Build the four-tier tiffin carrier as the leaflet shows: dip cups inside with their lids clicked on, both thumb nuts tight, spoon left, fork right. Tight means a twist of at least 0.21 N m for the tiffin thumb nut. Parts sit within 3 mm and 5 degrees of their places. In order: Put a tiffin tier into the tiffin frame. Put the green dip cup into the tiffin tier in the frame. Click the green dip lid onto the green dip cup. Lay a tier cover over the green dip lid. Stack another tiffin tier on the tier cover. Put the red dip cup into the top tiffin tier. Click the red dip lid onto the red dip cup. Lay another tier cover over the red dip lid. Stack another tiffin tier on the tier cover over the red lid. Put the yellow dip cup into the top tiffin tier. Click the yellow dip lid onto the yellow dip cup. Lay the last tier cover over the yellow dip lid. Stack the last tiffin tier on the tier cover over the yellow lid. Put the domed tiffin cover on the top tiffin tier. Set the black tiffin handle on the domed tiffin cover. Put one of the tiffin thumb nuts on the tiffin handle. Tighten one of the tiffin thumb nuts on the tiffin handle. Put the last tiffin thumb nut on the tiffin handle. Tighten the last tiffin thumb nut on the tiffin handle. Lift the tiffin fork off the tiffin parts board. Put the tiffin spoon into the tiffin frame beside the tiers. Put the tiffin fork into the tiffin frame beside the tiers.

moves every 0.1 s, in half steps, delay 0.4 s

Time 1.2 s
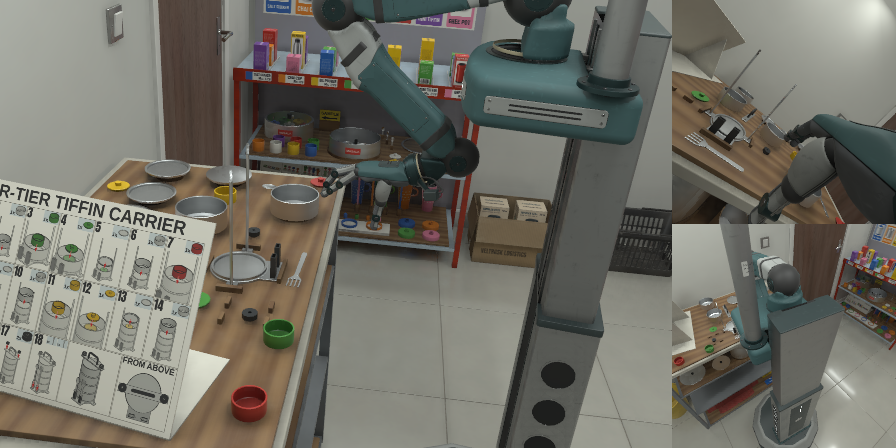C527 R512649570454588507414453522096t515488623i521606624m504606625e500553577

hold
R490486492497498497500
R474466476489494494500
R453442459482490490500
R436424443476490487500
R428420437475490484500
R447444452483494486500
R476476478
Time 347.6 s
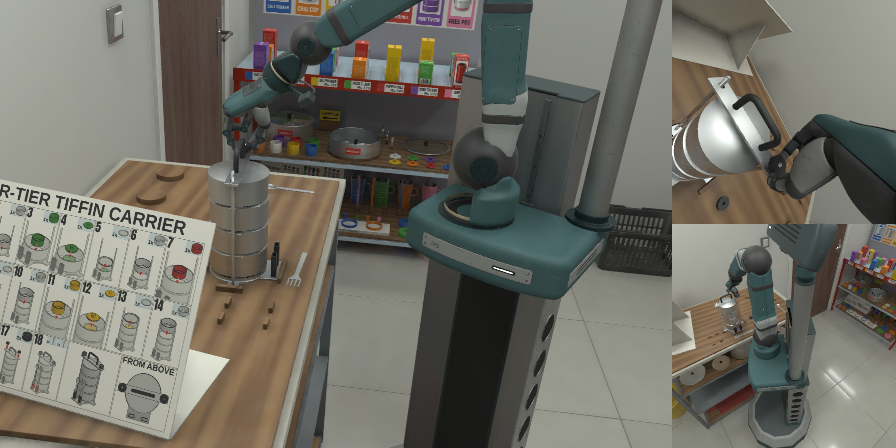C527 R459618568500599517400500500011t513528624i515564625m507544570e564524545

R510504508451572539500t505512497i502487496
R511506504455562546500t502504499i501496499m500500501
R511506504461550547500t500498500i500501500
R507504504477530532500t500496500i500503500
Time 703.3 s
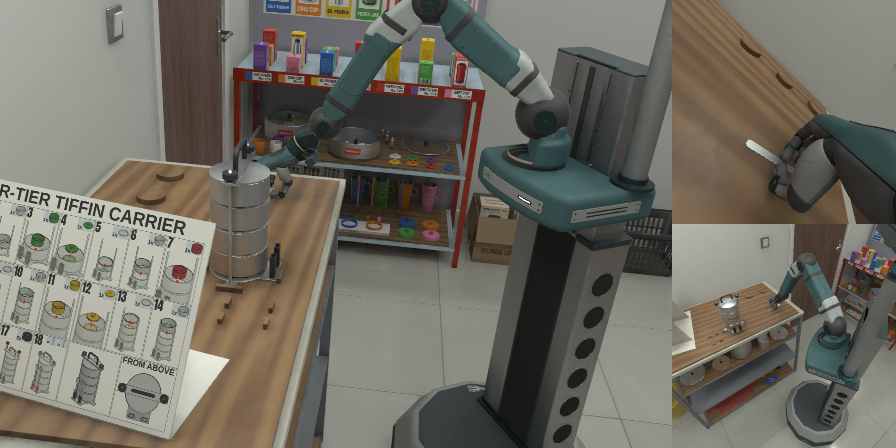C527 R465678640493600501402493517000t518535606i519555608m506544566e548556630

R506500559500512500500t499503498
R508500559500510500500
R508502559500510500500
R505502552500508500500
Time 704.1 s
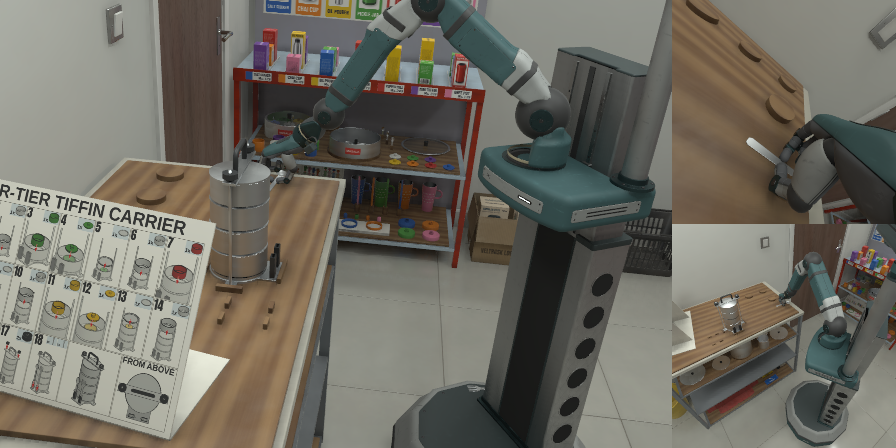C527 R467678661493600502405493531000t518535606i519554608m506545564e549557638

Rt500494500i500505499
Rt499489500i498513499m500499504
Rt499490501m500499507
Rt499490501m500499507
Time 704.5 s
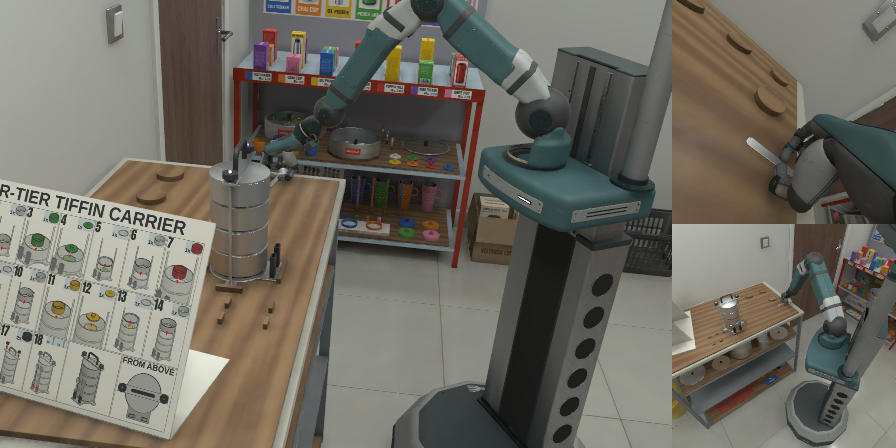C527 R467678665493600502406493533001t518533606i519555608m506545564e549557641

R500500500m500500506
R502494502
R501484506t500498500
R503472517500504500500t500503500
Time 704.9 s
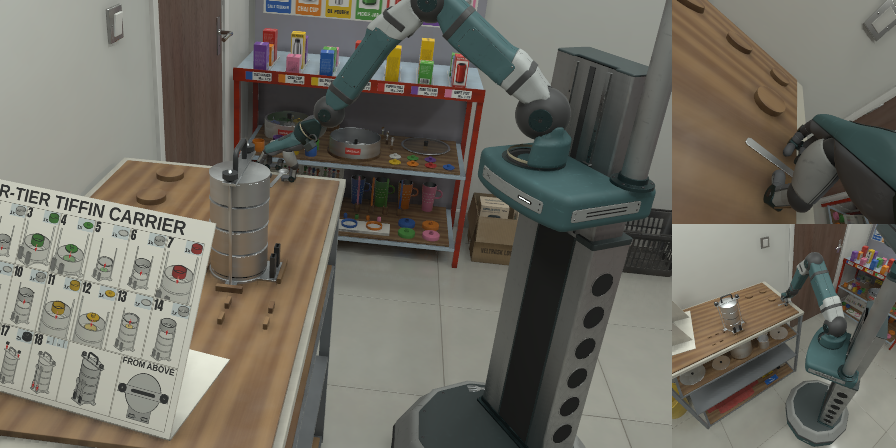C527 R467678665493600502406493533017t517523606i517567607m506543570e549557641

R504464529500506500500t500506500
R503462533500506500500t500506500
R503468531500506500500t500504500
R502480519
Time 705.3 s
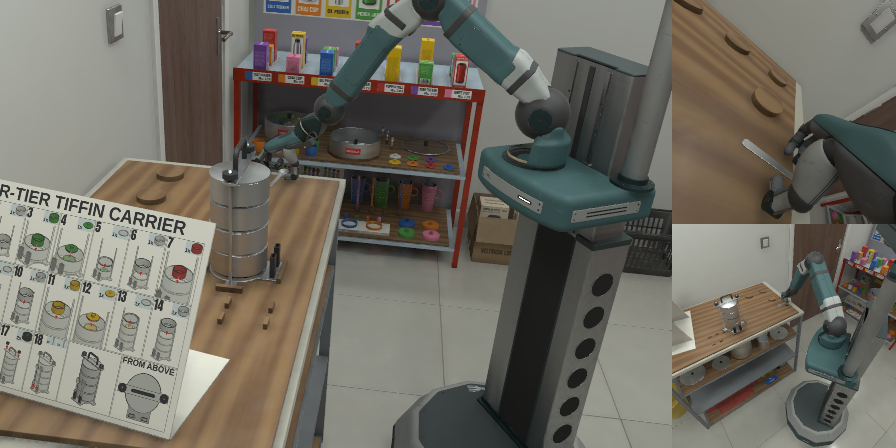C527 R467676666493600502406493534021t517519607i517568607m506543574e550556641

R500494508
hold
hold
hold
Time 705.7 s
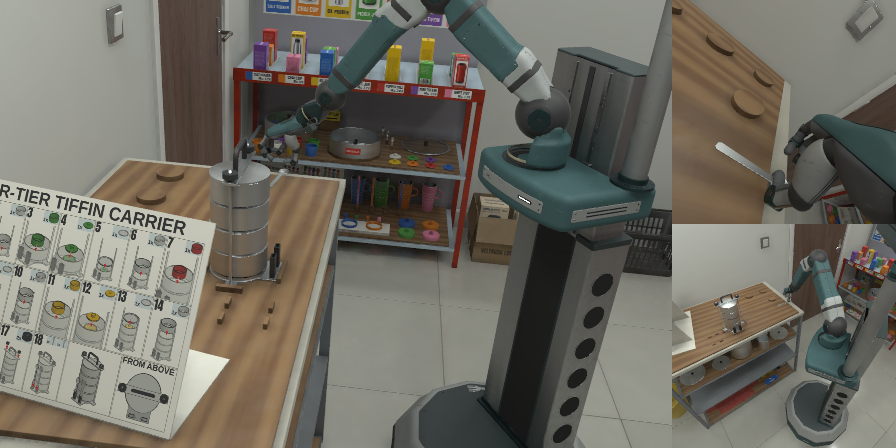C527 R468669673493600502408493538015t517526607i517568607m506543574e554552642

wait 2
Rt500500501i500501502m500500501
Rt501494508i499508511m499501512
Rt502480517i500523518m498512533
Rt502469515i502530514m498541547
Rt500471509i504525506m499555539
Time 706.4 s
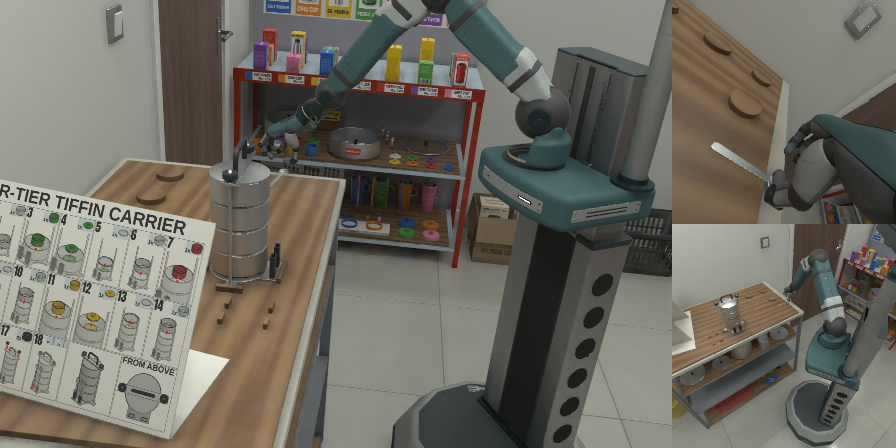C527 R468669673493600502408493538015t517526607i517568608m506543574e554553642

Rt498480500i504512500m500546518
Rt496490499i503507499m500529503
Rm500513499
Rm500507500
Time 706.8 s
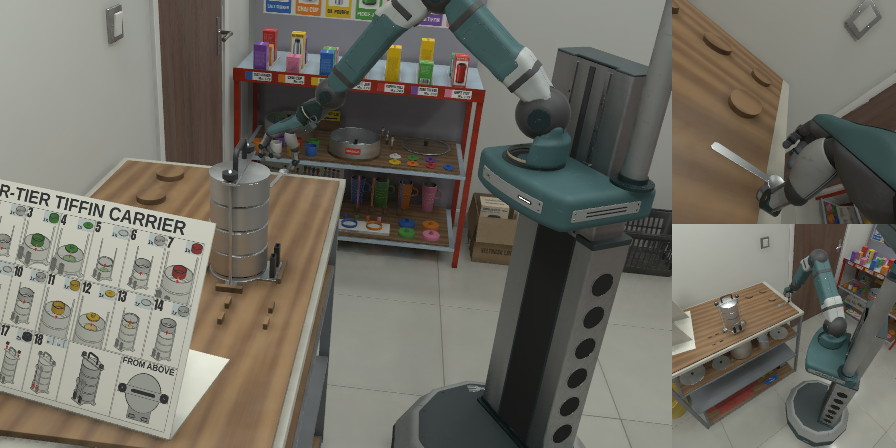C527 R468669673493600502408493538062t519503624i518595625m504565616e554553642

Rt500503501i500499500m500499500
R505500505500500498500t500511501i500484501m500488500
R511504515499502496500t500515501
R514506521497504493500t500513500i500487500m500488500
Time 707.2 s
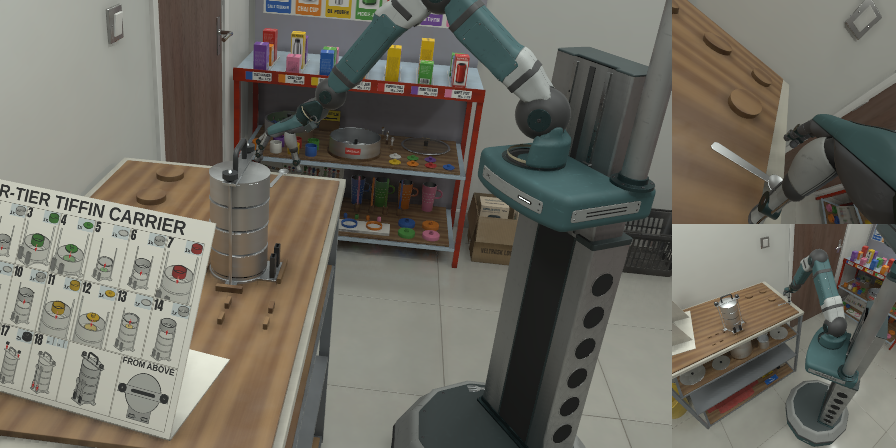C527 R468669673493600502408493538096t515489623i521606624m504605625e554553642

R513506523496504491500t500510500i500489500m500488500
R510504519497504493500t500512500i500487500m500488500
Rt500514500i500488500m500488500
Ri500495500m500488500
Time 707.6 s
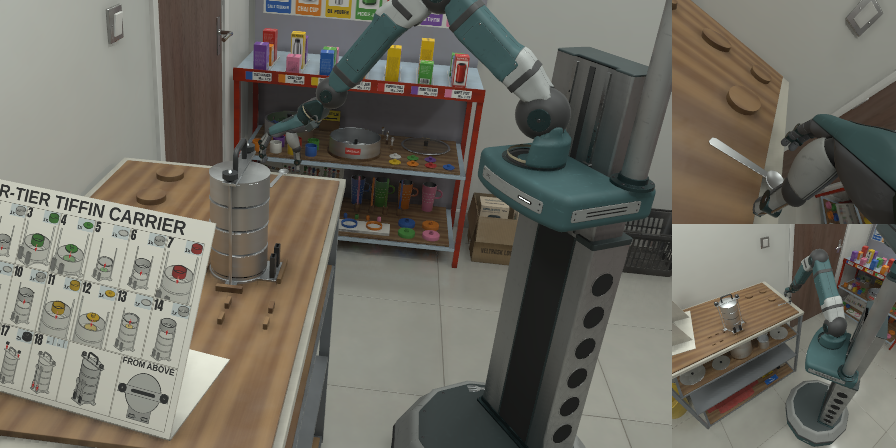C527 R469669675495600502408495539077t515500625i521591625m504595625e554553643

Rt500503500i500495500m500495500
Rt500502500i500497500m500495500
Rt500499500i500499500m500499500
Rt500504500i500498500m500497500
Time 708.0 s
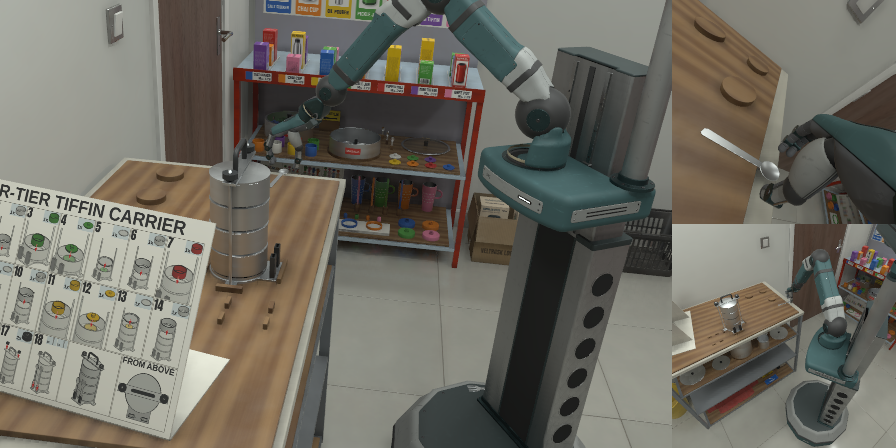C527 R471670678499600500409499541047t515516625i521577625m504579625e555553645

Rt500500499i500499500m500499500
Rt500504500i500497500m500498500
Rt500501500i500501500m499500500
Ri500501500m500501500
Ri500501500m500501500
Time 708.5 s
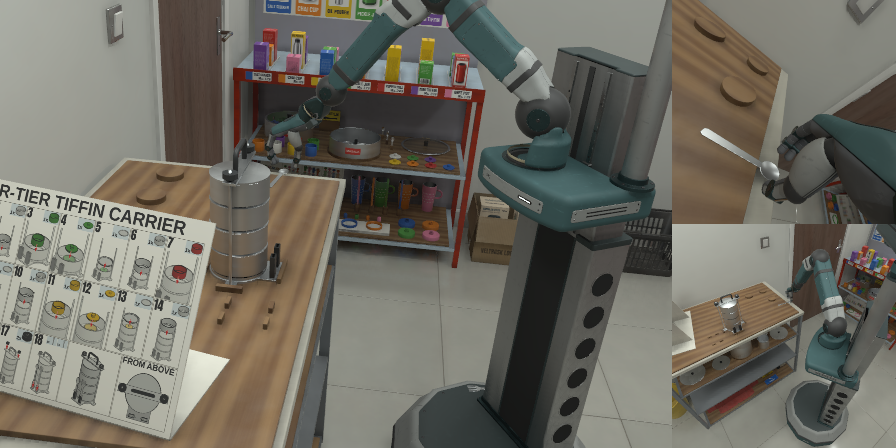C527 R471670678499600500409499541041t515518625i521574625m504574625e555553645

hold
R500508500
R500522500
R500528500
R498522500
R500512500
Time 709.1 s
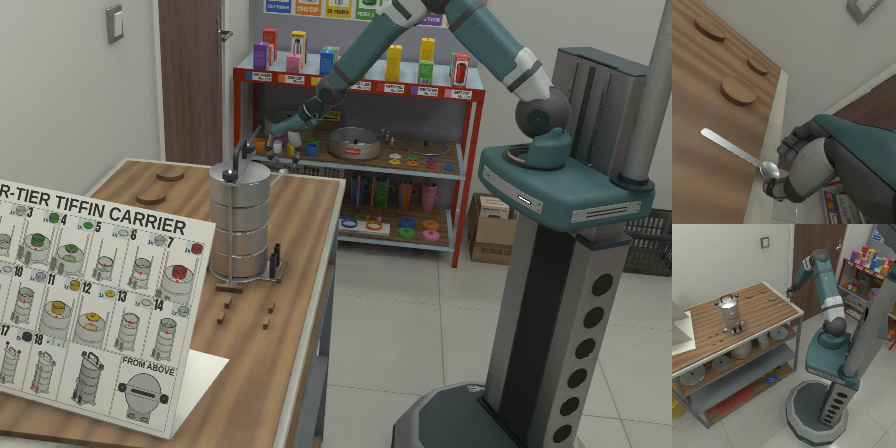C527 R471670678499600500409499541039t515520624i521574625m504574625e554553645

R500504500
hold
Rt500505500i500495500m500495500
hold
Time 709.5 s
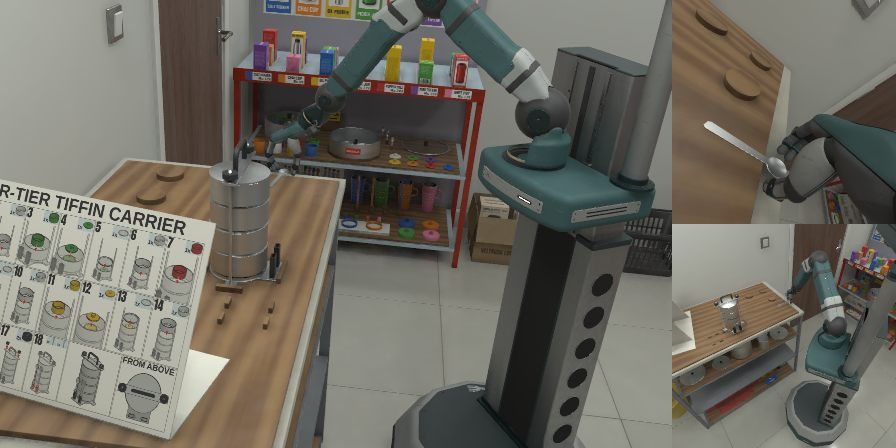C527 R471675678499600500409499541039t515520624i521574625m504574625e553556646

Rt500505500i500495500m500495500
Rt500504500i500495500m500495500
Rt500504500i500495500m500495500
Rt500504500i500495500m500495500
Rt500504500i500495500m500495500
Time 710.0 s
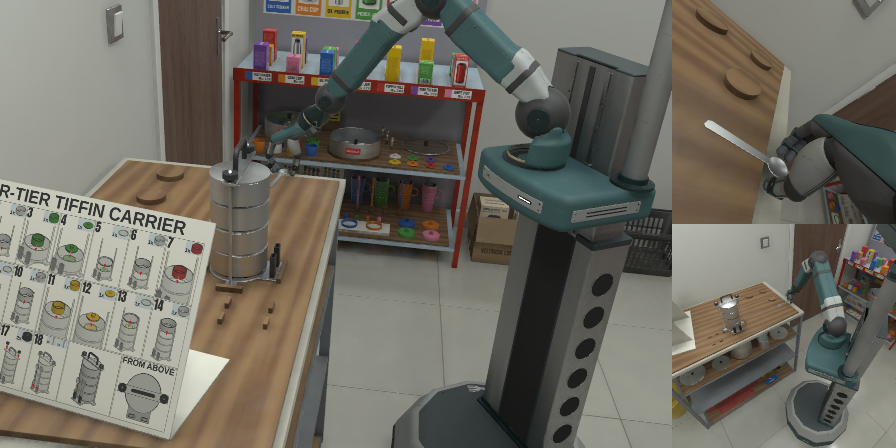C527 R471675678499600500409499541033t515523624i521570625m504571625e552556646

Rt499500500i500497500m500495500
Rt500505499i500497499m500499499
Rt501513496i500493497m500497498
Rt502521493i499489496m500496497
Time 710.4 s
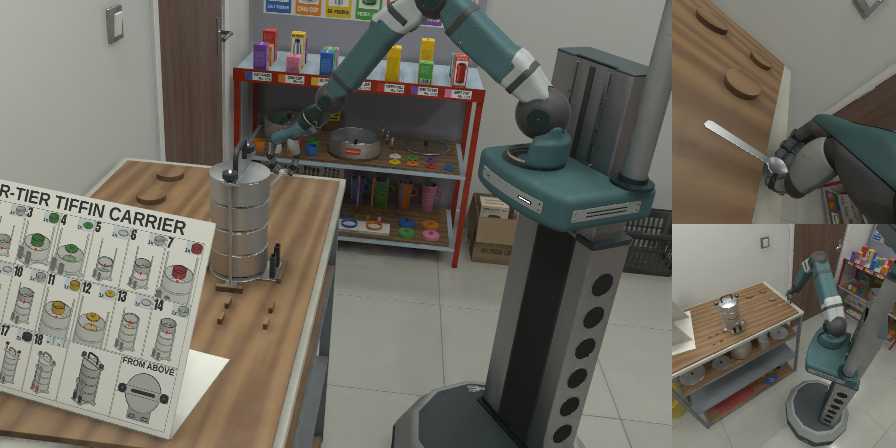C527 R471675678499600500409499541022t516527625i521565626m504565626e552556646

Rm500494497
Rt501519494i499488496
Rt500507498i500494498m500496499
Ri500493498
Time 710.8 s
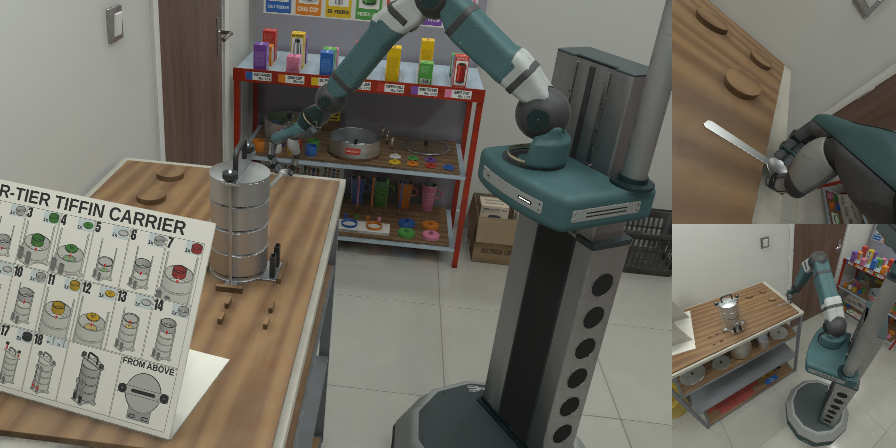C527 R471675678499600500409499541020t516528624i521563625m504563625e552556646

hold
Rt501508498i500492498m500497500
hold
Rt501509497i499491497m500496499
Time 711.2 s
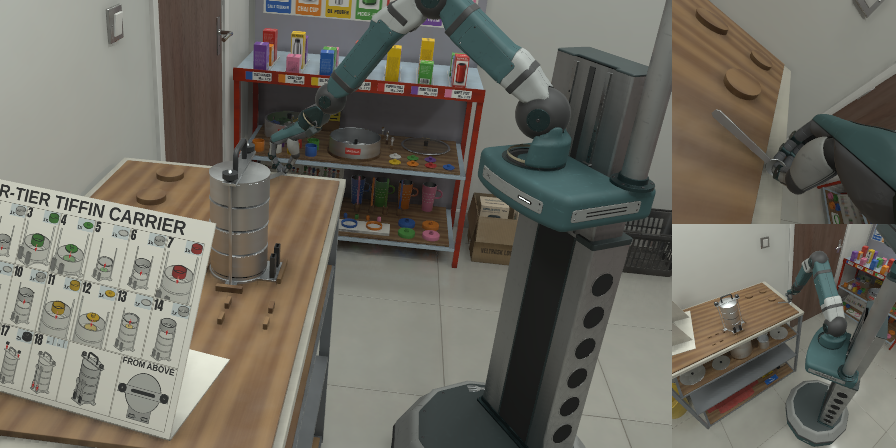C527 R471675678499600500409499541000t516541621i521556623m504558623e552556646

Rt501510497m501495499
Ri499490496
hold
Rt502511496i500489496m500495498
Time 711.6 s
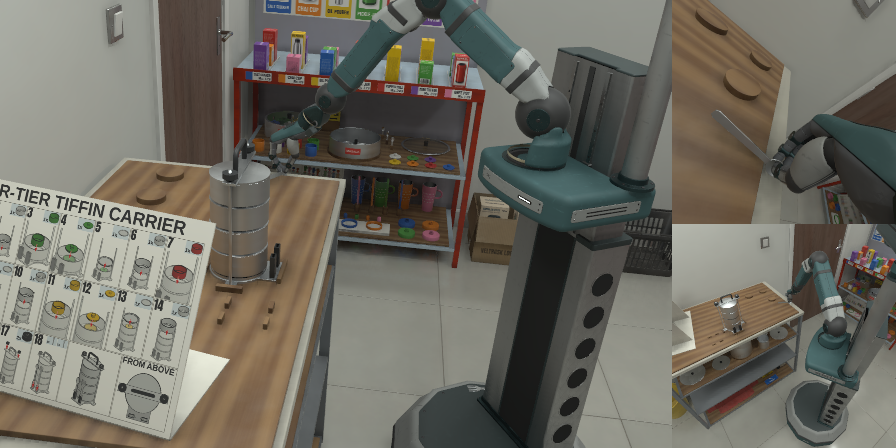C527 R471675678499600500409499541000t516542621i521555624m504557624e552556646

hold
hold
R500498498
R500490498
R500482500
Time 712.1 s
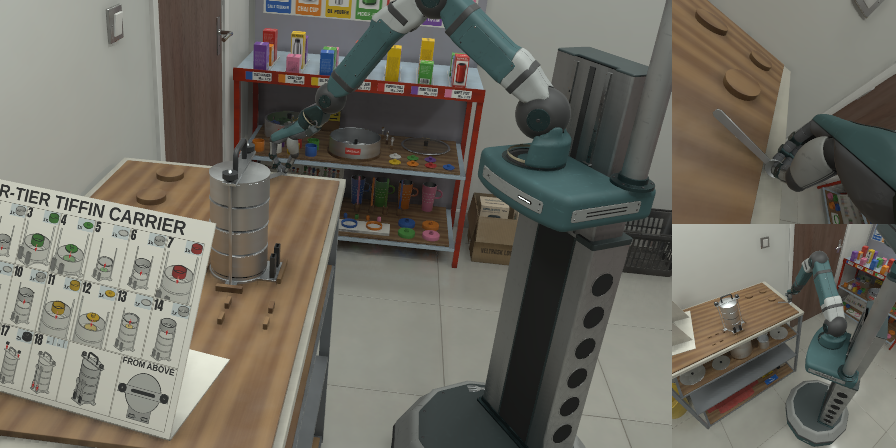C527 R471674678499600500409499541000t516542622i521554624m504556624e552556646

R502474500t501513495m500496498
R502472500
R500472500
R500482500
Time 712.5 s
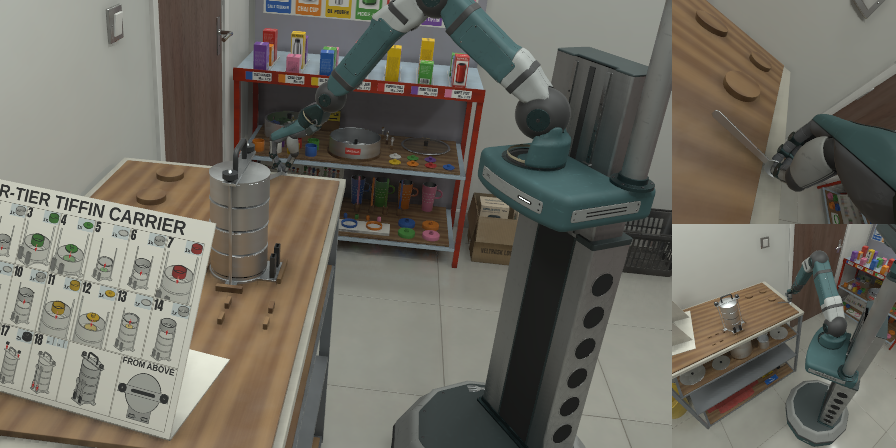C527 R471673677499600500409499541000t517541622i522554624m504555624e553555645

hold
hold
hold
hold
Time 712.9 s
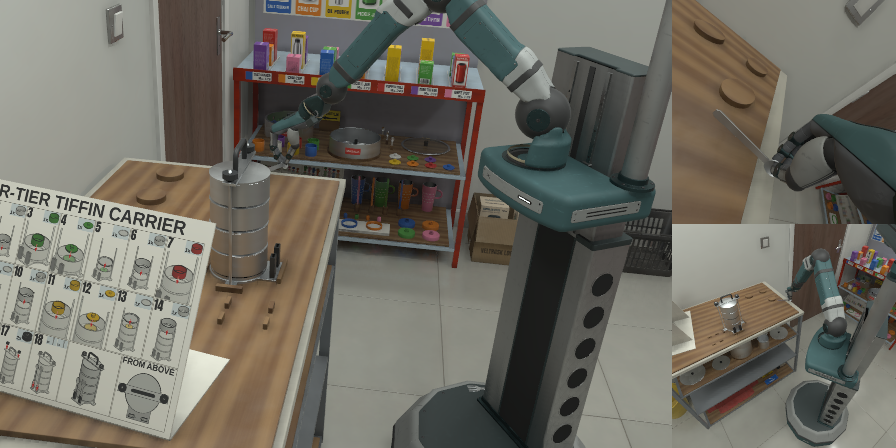C527 R471668678499600500409499541000t517541622i522554624m504555624e555552644

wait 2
R513492525500504500500
R529482553500510500500
R543476575500516500500
R550476580498518500500
R558478584498522500500
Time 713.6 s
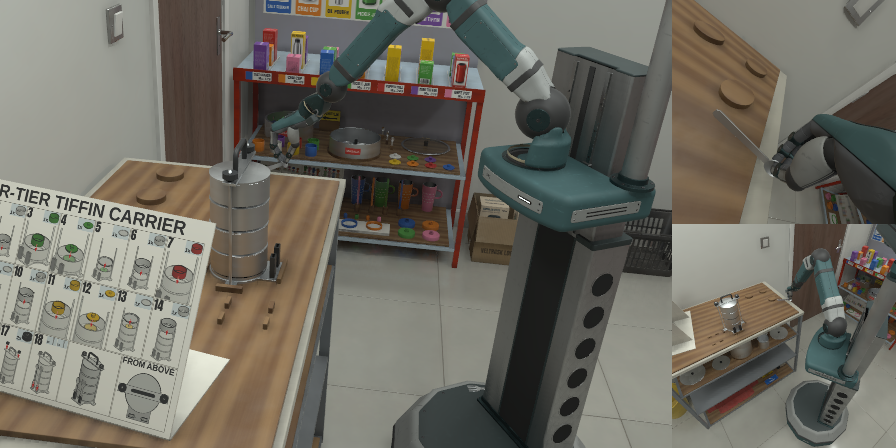C527 R471667678499600500409499541000t517541622i522554624m504555624e556552644

R564482583496524499500
R570490576490528498500
R572498565486530497500
R573508552485532495500
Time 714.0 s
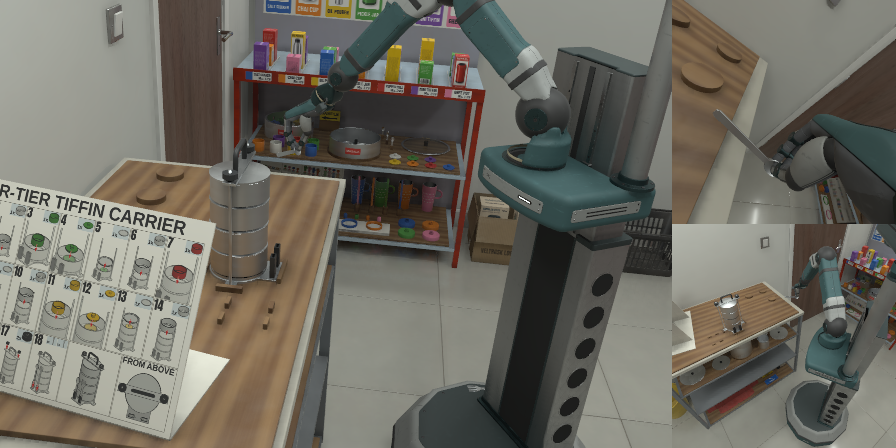C527 R480663693499600500414499551000t517541622i522554624m504555624e561549649

R569514541483530494500
R565518532483530494500
R562524526481530494500
R561528519481530494500
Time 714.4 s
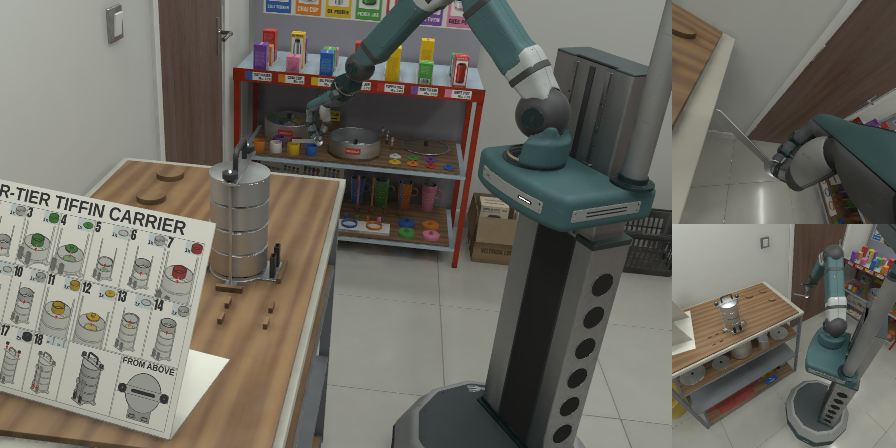C527 R494661707500600493426505567000t517541622i522554624m504555624e567547654

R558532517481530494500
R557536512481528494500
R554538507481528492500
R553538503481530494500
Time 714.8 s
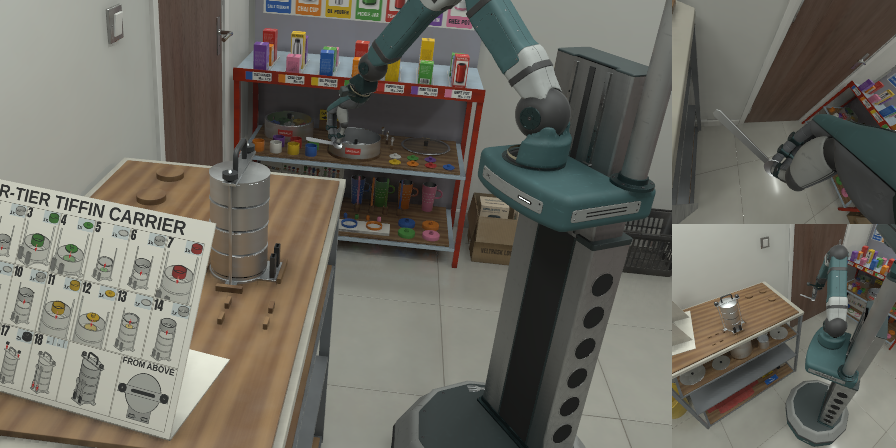C527 R508666712501598478445519582000t517541622i522554624m504555624e571547659

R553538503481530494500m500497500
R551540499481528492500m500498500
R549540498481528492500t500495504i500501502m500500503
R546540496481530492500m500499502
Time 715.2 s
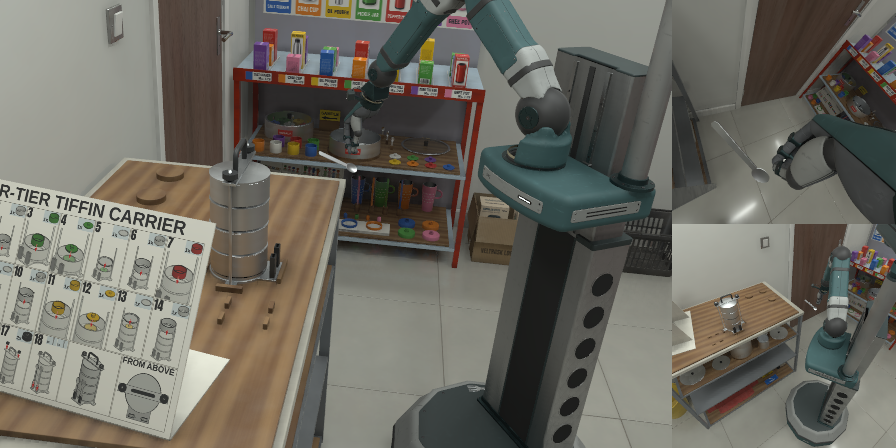C527 R519674713499594465465533588000t515546621i521551623m504552623e573550664

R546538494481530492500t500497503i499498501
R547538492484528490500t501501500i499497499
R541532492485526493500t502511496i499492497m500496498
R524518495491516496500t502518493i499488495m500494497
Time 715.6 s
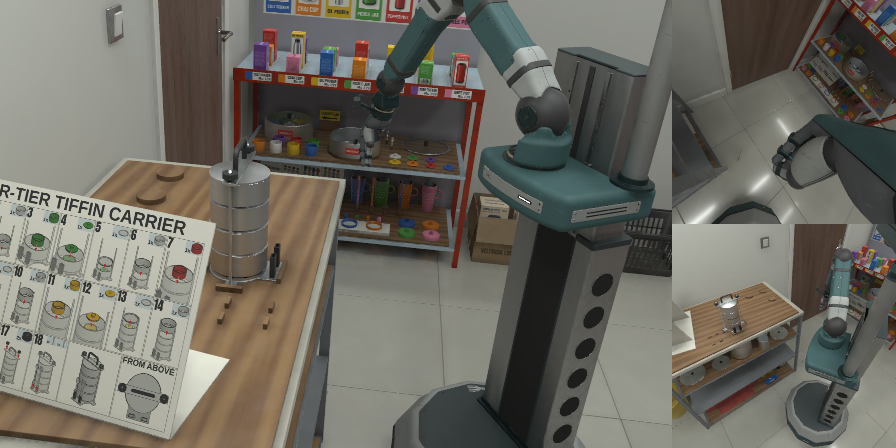C527 R529682712495588453486546588000t515542624i522554625m504552625e573553669

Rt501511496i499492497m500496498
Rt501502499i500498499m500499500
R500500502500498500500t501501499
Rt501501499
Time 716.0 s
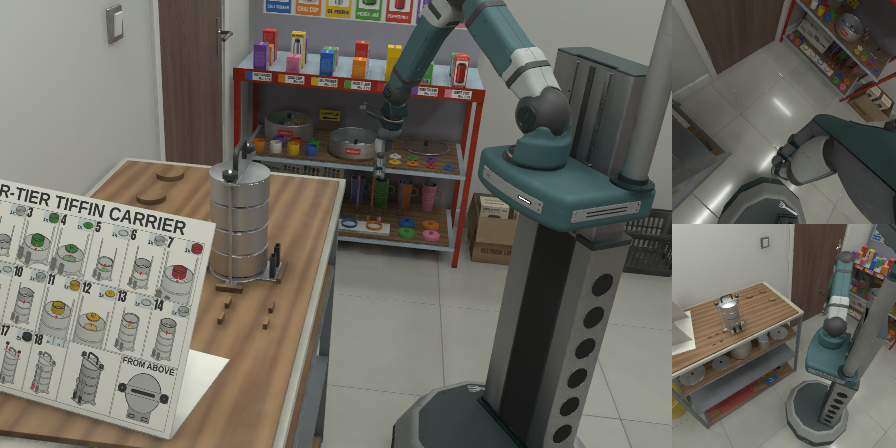C527 R536688710491584446503554584000t515543624i521552625m504550625e574556672

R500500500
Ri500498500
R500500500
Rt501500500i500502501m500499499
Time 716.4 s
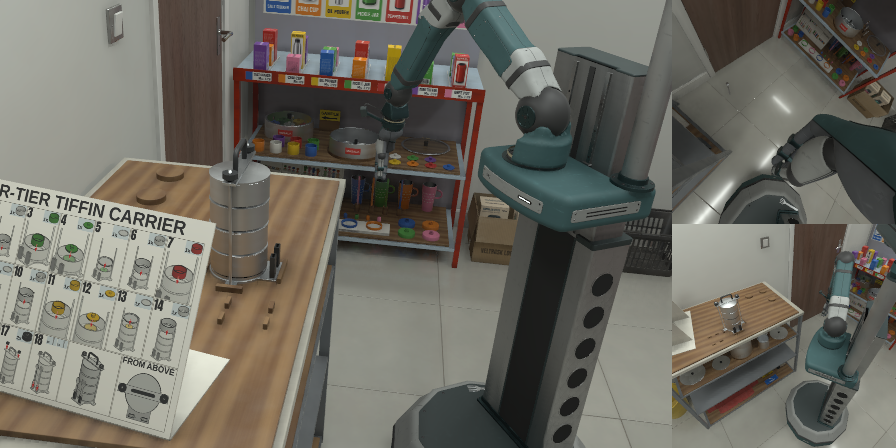C527 R536688711491583446503555584000t515542624i521552625m504550625e574557673

Rt500489503i501516504m501493491
Rt499468503i500533503m502488473
Rt497457501i496545498m502492458
Rt501461498i494537495m501501461
Rt501473496
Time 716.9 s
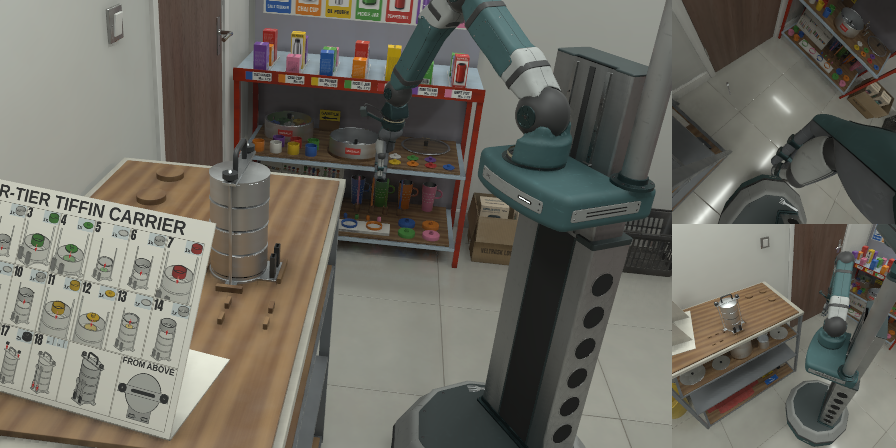C527 R536688711491583446503555584000t515540624i522556627m504548623e574557673

Rt502485497i497514496
Rm500502497
Rm500501499
hold
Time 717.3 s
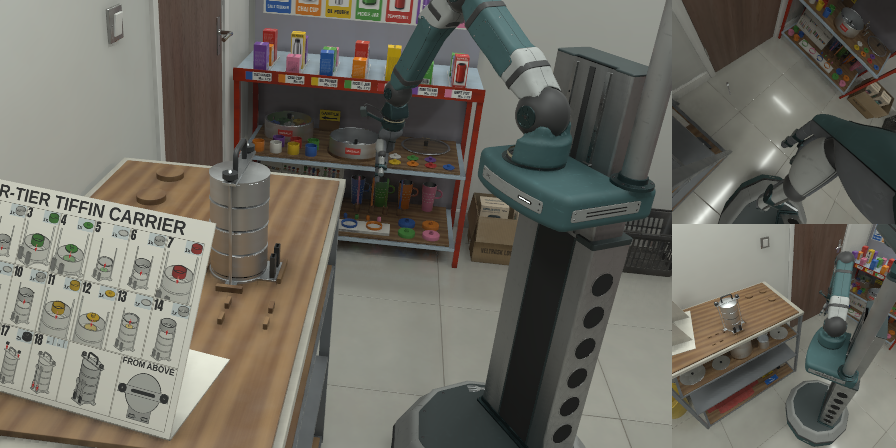C527 R536688711491584446503555584054t514499626i518596627m506541579e574557673

Rt500502501i499498501
R505490507505496503500t500511501i499489501
R509476514511490506500t500511501i500489501
R516460522519484508500t500513501i500486497
R521450527525478509500i500487489
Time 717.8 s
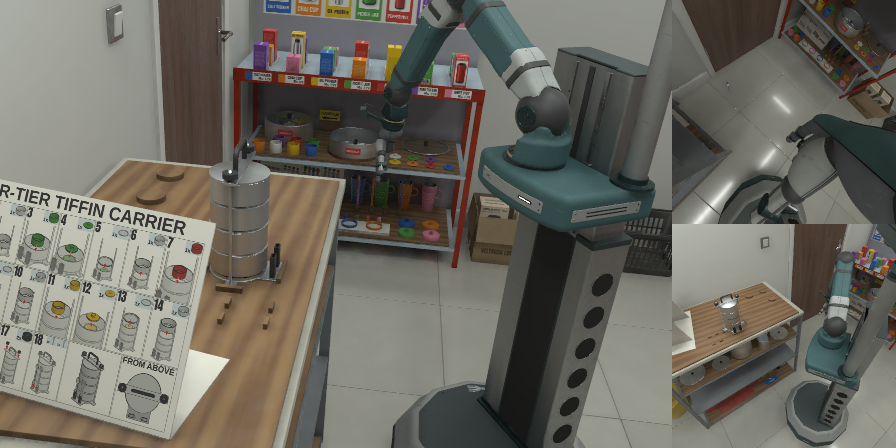C527 R536688711491584446503555584072t515488623i516606624m506543574e574557673

R524442532527476510500i501485483
R524440532529478508500t500501497i501489486
R524440530529478506500t500504494i501490493
R526438530530478504500t500509487i501490498
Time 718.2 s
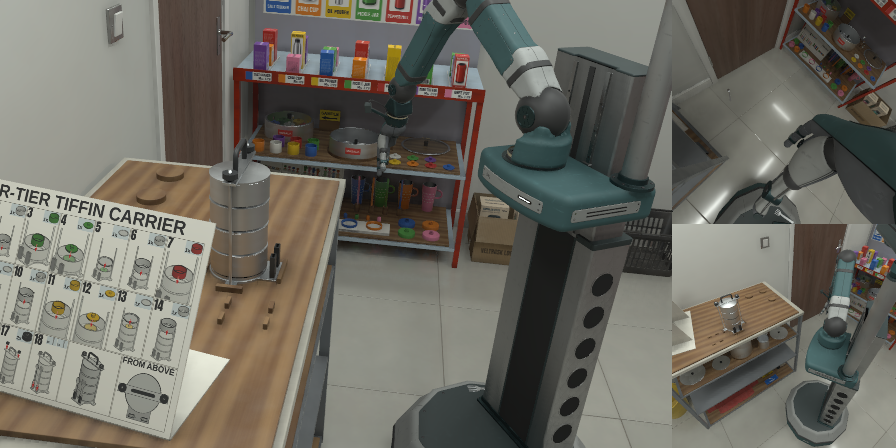C527 R538684713492587451496549587054t515499625i515593625m506544574e577553671

R528436531530480502500t500511483i500495499
R528434531531482500500t501510487i501495500
R531434529531482498500t501509493
R531432527531482497500t501510498
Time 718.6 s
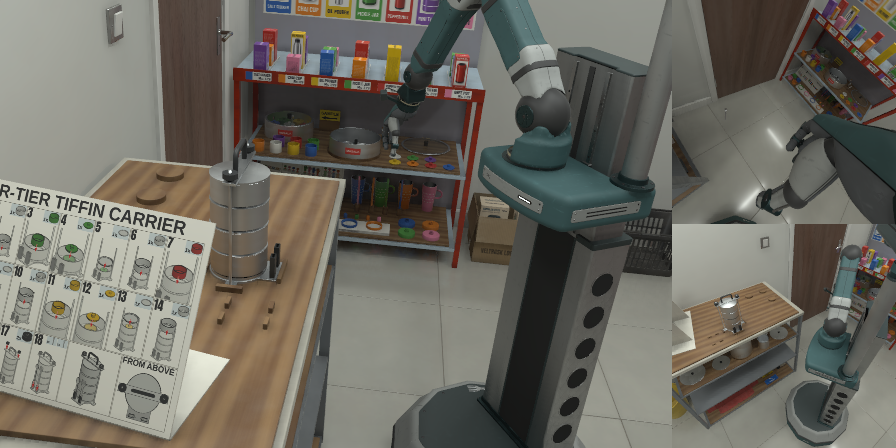C527 R544670721493595471476527593037t516507622i516574608m506544574e587542664

R528438522529484496500t500501499i500497499
R523448517523488497500t500497500i500500499
R516468512515494497500t500501500
hold
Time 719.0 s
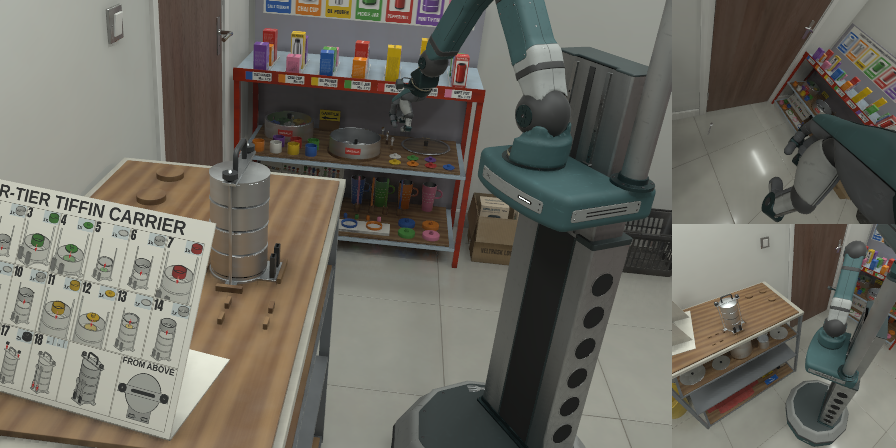C527 R549659727495599489465508593023t516518607i517568608m506543574e592537658

R502498502t501505500i500500501
R500500500500500500500t500502499i500498500
Ri500500501
Rt500502499i500498499m500500499 B500500503
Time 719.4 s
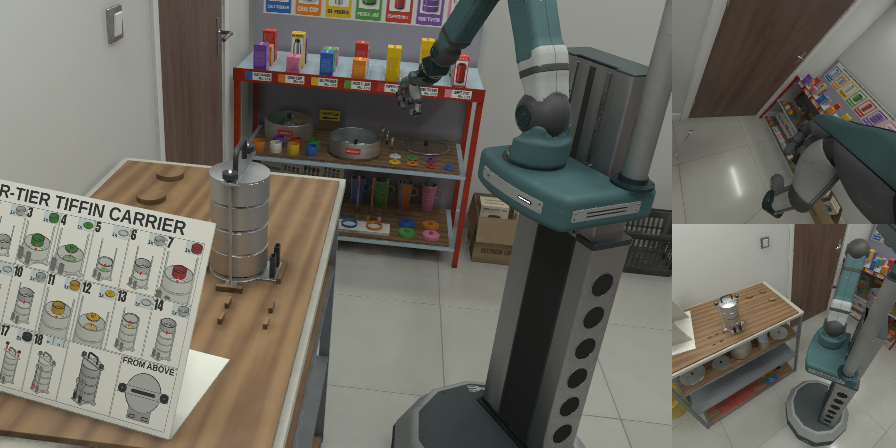C527 R553648732497600506457493590020t517520607i517567607m506544574e597532651

Ri500501500m501500500 B500500509
Rm501500500 B500500518
Rm500500501 B500500527
R498500500m499500500 B500500535
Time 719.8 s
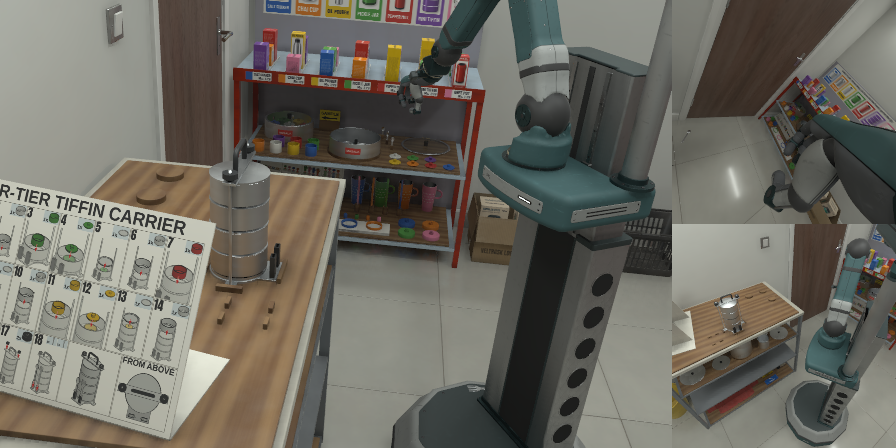C527 R554648732497600506456493590015t517525606i517567608m506543574e597532651

Rt500500501 B500500543
B500500551
B500500558
R500500498 B500500564
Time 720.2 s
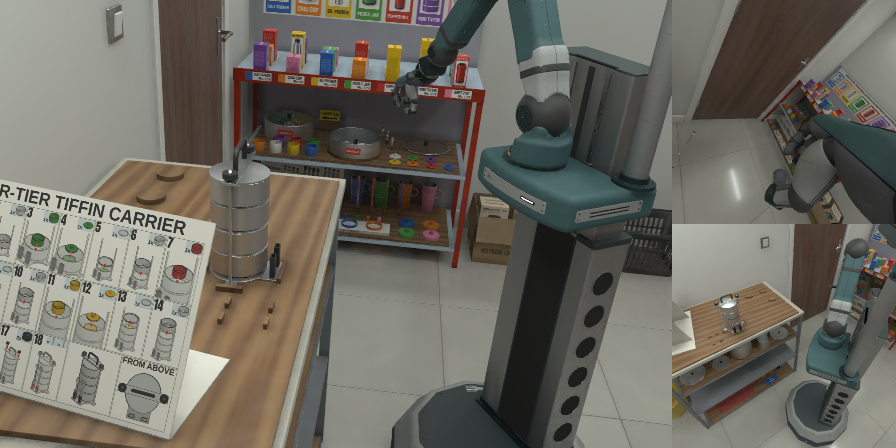C527 R549648729497600506452493588014t517526606i517567608m507543574e596532650

B500500570
B500500575
R498500500 B500500579
B500500582
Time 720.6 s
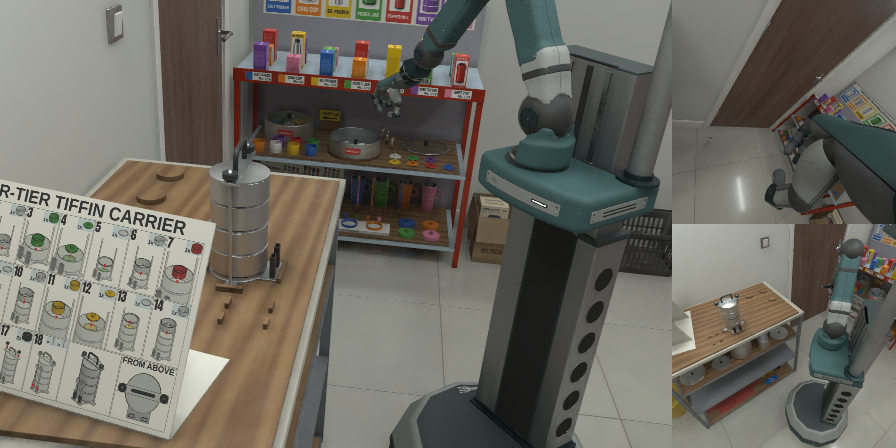C527 R533648715496600506439493579014t517526607i518568608m506543574e592532644

B500500584
B500500587
B500500587
B500500587
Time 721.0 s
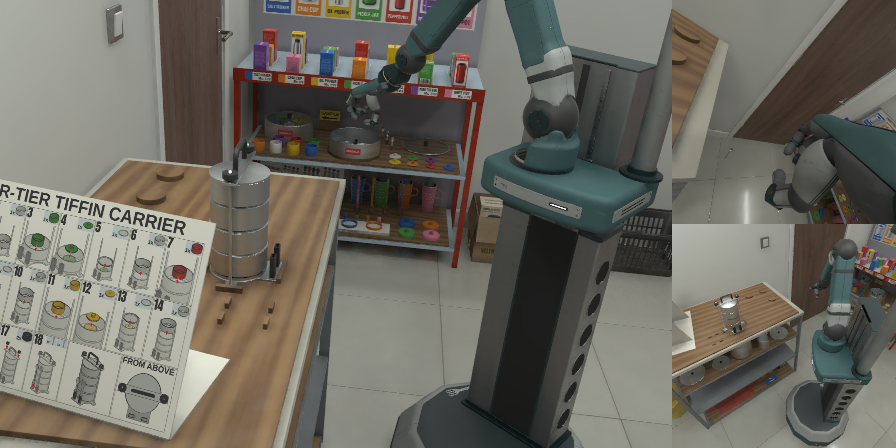C527 R518648695495600505425493566014t517526607i518568608m506543574e589532638

B500500586
B500500585
B500500582
B500500579
